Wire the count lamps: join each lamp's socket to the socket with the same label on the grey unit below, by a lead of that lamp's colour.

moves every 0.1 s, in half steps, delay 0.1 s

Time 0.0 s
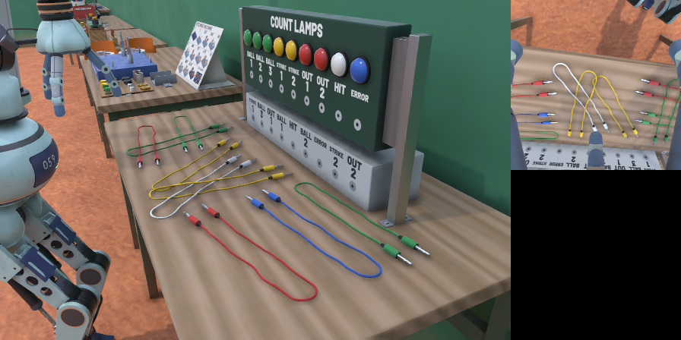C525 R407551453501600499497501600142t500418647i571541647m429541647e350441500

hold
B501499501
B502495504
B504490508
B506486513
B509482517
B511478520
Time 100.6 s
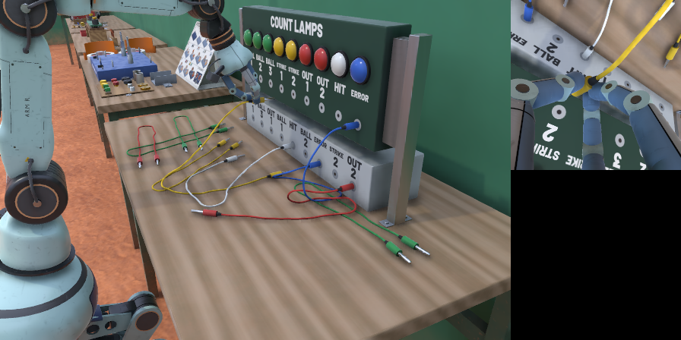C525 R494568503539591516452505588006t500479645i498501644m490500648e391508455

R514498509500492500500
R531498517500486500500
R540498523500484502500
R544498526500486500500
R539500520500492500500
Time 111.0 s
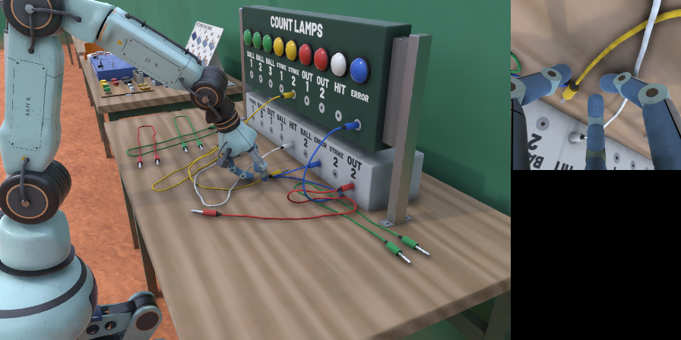C525 R495610481536591522438505578027t500464647i511507647m486508647e397510458

R521506517
R523500519i502501501
R525500517i504502502
R525502517i505502502
R523502517i506503502
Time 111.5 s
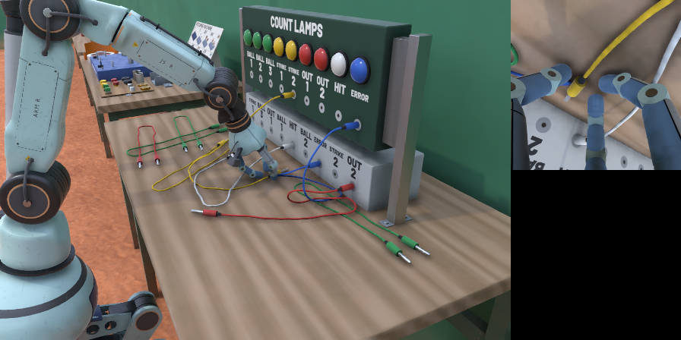C525 R501611486536591522438505578026t500464647i511506646m486508647e403512459

R514502511i507503503
Ri507504503
Ri507505503
Ri506506504
R500502500i505506504
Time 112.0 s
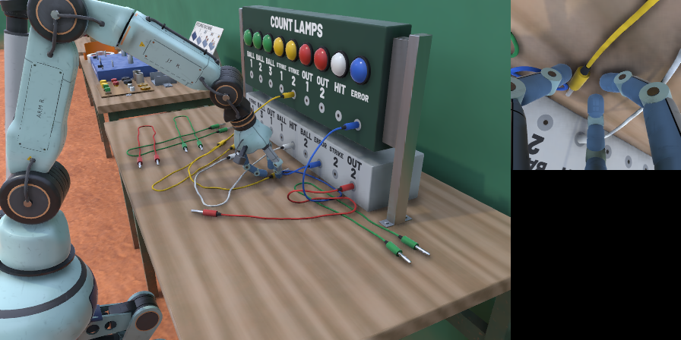C525 R503610487536591522438506578027t500465647i513506646m486508647e406513460

R502496498500498500500i504507504
R503488495
R503484495502498500500i502505502
R503484495502496500500i498499499
R501490496i497496497
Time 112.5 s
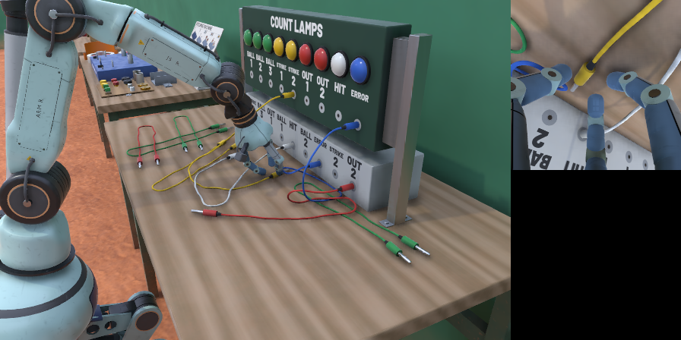C525 R504608487536591523437505577031t500465647i516513650m486508647e405512459

R500496498i497495497
Ri498496498
hold
Rt500506500i495496500m505497500
R500510500
R500522500t500506500i495497500m505497500
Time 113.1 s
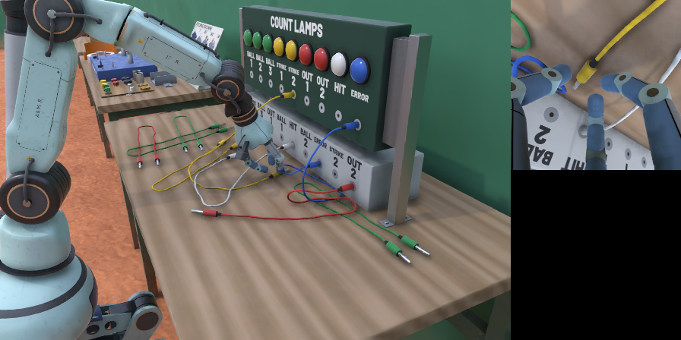C525 R504607486535591524436505577026t500466647i512507647m487507647e405512459

R500524500t500505500i494497499m505497499
R500522500t500505500i494497500m505497500
R500514500t500505500i495497500m505497500
Rt500505500i496498500m506497499
Rt500500499m509497498
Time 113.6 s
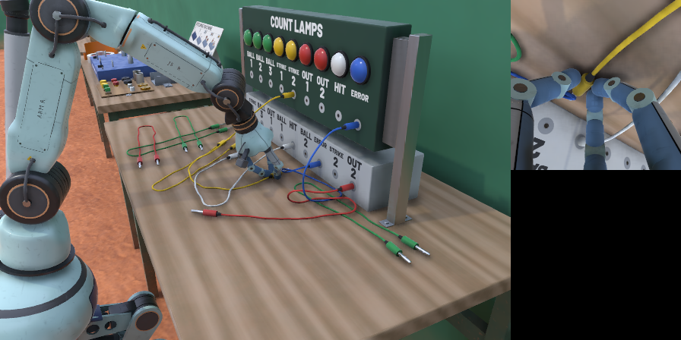C525 R504611486536590524436505577010t500475647i503502646m491504649e407513460

Rt500509497i491495494m515494492
Rt500524488i474485476m532484473
Rt500537477i462478454m544477450
Rt500539473i460477447m545477444
Ri460477448
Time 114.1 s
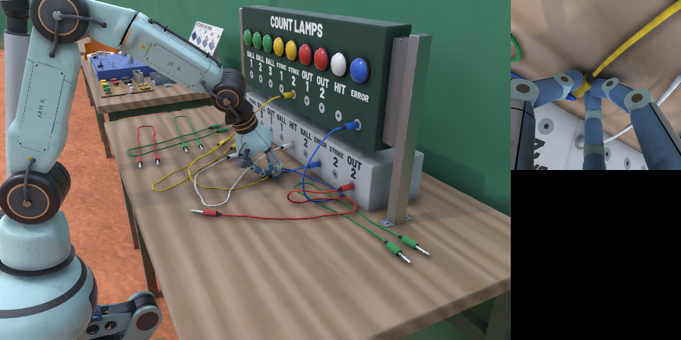C525 R504612486536590524436505577005t500478646i501500646m492500648e407513460

Rt500537475i461477449
R498500500
R493486496
R483468492t500534477i462478453m544479449
R470440486t500529483i466480463m540481459
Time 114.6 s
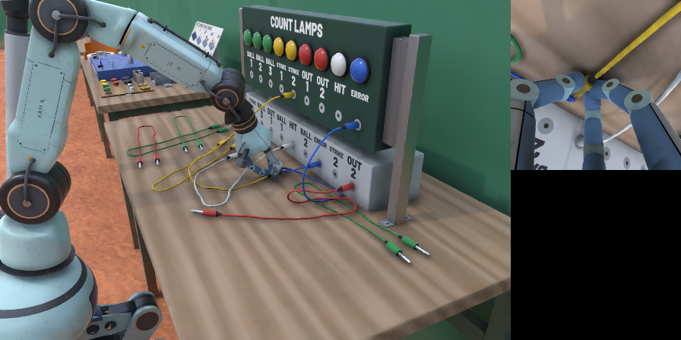C525 R504611486535591524436505577004t500479645i500501645m492500648e406513459

R461418482t500526485i469481468m538483464
R459406479t500528484i467480465m539482461
R470404479t500532481i464479459m542480455
R500402480500502500500t500535477i462477452m544479448
R533408480500506500500t500536476i461477449m545478445
